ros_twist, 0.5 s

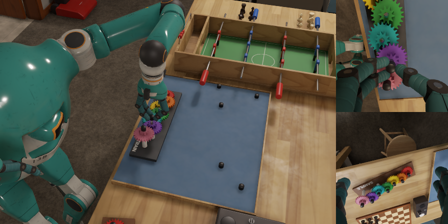R 333 -250 251, 16 23 -96, -17 96 20, 126, tips 0 -75 146, 12 74 147, -12 74 147. L 376 221 132, -4 0 -100, 99 11 -4, 7, tips 0 13 145, 12 -12 147, -12 -10 147. Base. Camera 855 -462 952, -38 61 -70, 85 53 0

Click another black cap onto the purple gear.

right_twist: {linear: {x: 0.000, y: 0.000, z: 0.000}, angular: {x: 0.00, y: 0.00, z: 0.00}}
right_gripper: {position: 0.126}
right_thumb: {thumb_x: 0.000, thumb_y: 0.000, thumb_z: 0.000}
right_index: {index_x: 0.000, index_y: 0.000, index_z: 0.000}
right_middle: {middle_x: 0.000, middle_y: 0.000, middle_z: 0.000}
left_twist: {linear: {x: 0.000, y: -0.003, z: -0.031}, angular: {x: 0.05, y: 0.06, z: 0.00}}
left_gripper: {position: 0.000}
left_thumb: {thumb_x: 0.000, thumb_y: 0.000, thumb_z: 0.000}
left_index: {index_x: 0.000, index_y: 0.000, index_z: 0.000}
left_middle: {middle_x: 0.000, middle_y: 0.000, middle_z: 0.000}
cmd_vel: {linear: {x: 0.000, y: 0.000}, angular: {z: 0.000}}
